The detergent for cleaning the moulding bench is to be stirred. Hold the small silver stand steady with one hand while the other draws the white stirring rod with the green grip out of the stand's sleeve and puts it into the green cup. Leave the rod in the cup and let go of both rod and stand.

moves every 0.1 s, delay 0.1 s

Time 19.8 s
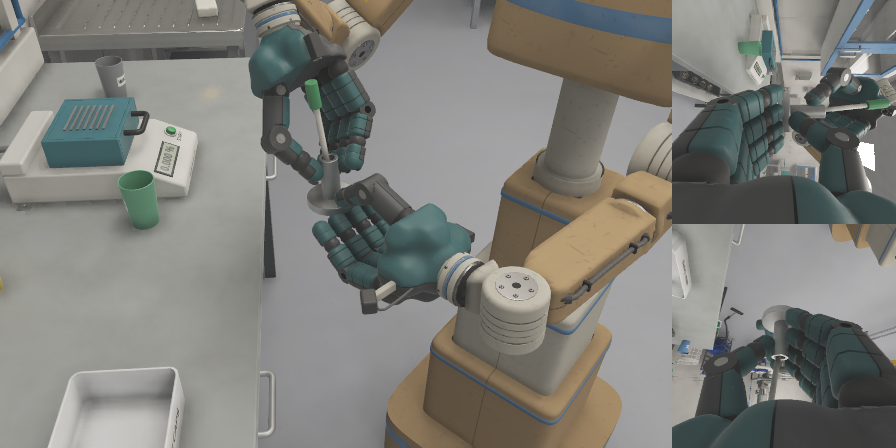C538 R500617432535581452580500559015t500473679i543513684m514513684r486513684l457513684e507611525 L507631421434508575493400504006t500520679i543489683m514489683r486489683l457489683e615614424

Rt500498500i500502500m500502500r500502500l500502500
Rt500498500i500502500r500502500 L502497501
Rt500490500i500511499m500511499r500509499l500511499
Rt500488500i500513499m500513499r500511498l500513499
Rt500492500r500512499
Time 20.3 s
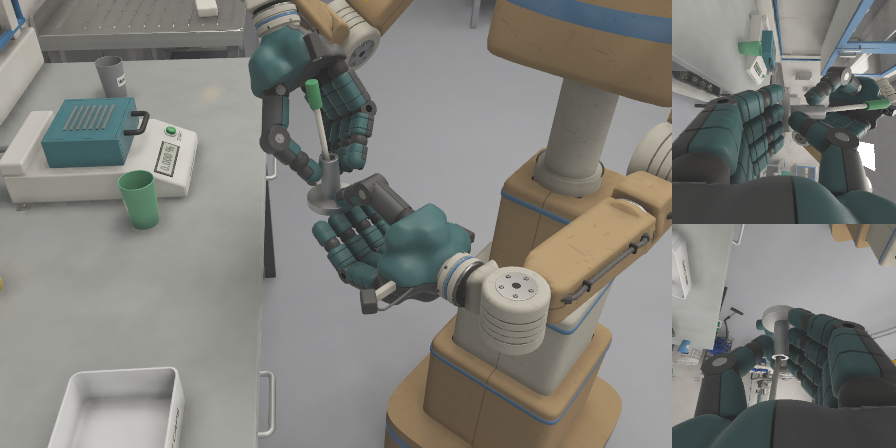C538 R500617433535581452580500559027t500468680i543520684m514520684r486520684l457520684e507611525 L507631421434508575493400504006t500520679i543489683m514489683r486489683l457489683e615614424

Rt500498500
R501495501500501499500t500498500i500506500m500506500r500506500l500506500
R500490501499502498500t500499500
R499482501497505496500t500501500
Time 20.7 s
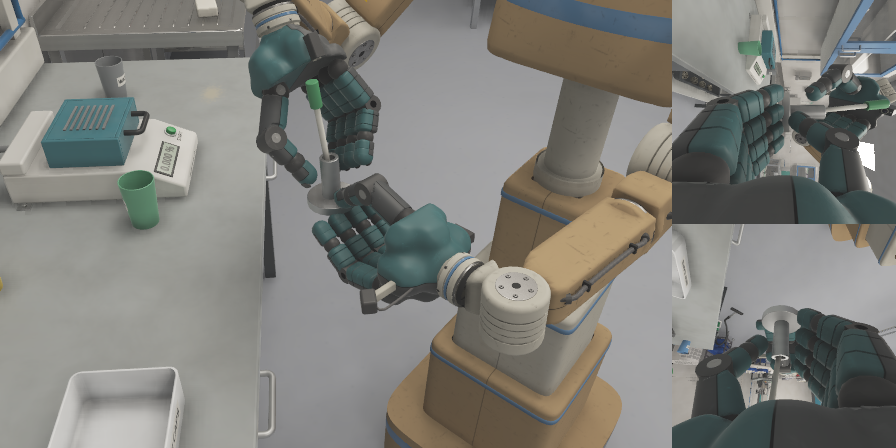C538 R500616433535580452581499559042t500462680i543530683m514530683r486530683l457530683e506610526 L507631421434508575493400504006t500520679i543489683m514489683r486489683l457489683e615614424

R497475502495508494500t500502500
R496469503494510492500t500503500
R495465503494511491500
R495464503493511491500
